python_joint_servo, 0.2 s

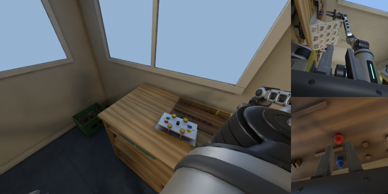R joints 94 125 -115 64 98 -70 19, 5 -725 862, 0 0 -100, -99 -16 0, 24. L joints 102 52 -146 108 -160 -65 127, 302 102 1001, -32 -95 0, -1 0 100, 25. Torso joints 434. Base. Camera 105 -58 1323, 60 -54 -59, -67 -75 0
right.servo_j([1.644, 2.177, -2.008, 1.109, 1.704, -1.218, 0.328])
right.gripper.move(0.024)
left.servo_j([1.785, 0.913, -2.550, 1.888, -2.786, -1.140, 2.216])
left.gripper.move(0.025)
torso.move(0.434)
base.move(0.000, 0.000, 0.000)

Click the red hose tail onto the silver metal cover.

right.servo_j([1.700, 2.159, -2.090, 1.074, 1.708, -1.178, 0.317])
left.servo_j([1.771, 0.909, -2.546, 1.880, -2.786, -1.142, 2.208])
torso.move(0.437)
